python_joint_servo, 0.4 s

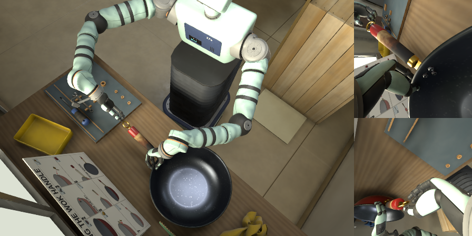R joints 92 57 -68 73 -66 79 -60, 638 -81 157, 22 97 -11, -44 0 -90, 15, tips 13 25 104, 18 53 105, 3 54 105. L joints 76 36 -31 75 86 -91 -31, 701 139 82, 46 28 -84, -11 96 26, 0, tips 13 -34 103, 18 -42 104, 3 -43 103. Torso joints 130. Base. Camera 905 306 1070, -39 -20 -90, -55 83 6
right.servo_j([1.598, 0.989, -1.182, 1.273, -1.159, 1.382, -1.054])
right.gripper.move(0.015)
right.move_thumb(0.013, 0.025, 0.104)
right.move_index(0.018, 0.053, 0.105)
right.move_middle(0.003, 0.054, 0.105)
left.servo_j([1.322, 0.635, -0.548, 1.305, 1.497, -1.594, -0.549])
left.gripper.move(0.000)
left.move_thumb(0.013, -0.034, 0.103)
left.move_index(0.018, -0.042, 0.104)
left.move_middle(0.003, -0.043, 0.103)
torso.move(0.130)
base.move(0.000, 0.000, 0.000)

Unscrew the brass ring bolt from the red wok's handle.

right.servo_j([1.600, 0.893, -1.204, 1.043, -0.943, 1.643, -0.551])
left.servo_j([1.321, 0.637, -0.547, 1.311, 1.498, -1.595, -0.546])
left.move_thumb(0.020, -0.075, 0.072)
left.move_index(0.015, -0.017, 0.086)
left.move_middle(0.005, -0.023, 0.086)
